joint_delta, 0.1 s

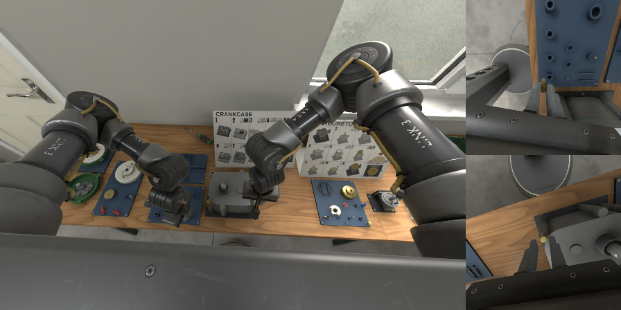R joints 93 -1 -127 123 -57 -17 -148, 332 -73 138, 0 0 -100, 6 100 0, 21. L joints 76 21 -125 133 -67 -36 94, 281 194 86, 0 0 -100, 97 -25 0, 12. Torso joints 874. Base. Head 3 56. Camera 121 4 749, 56 3 -83, 5 -100 0

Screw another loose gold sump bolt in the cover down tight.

R500500500500500501500500 L544492523509489553596488 B500500500 E500500
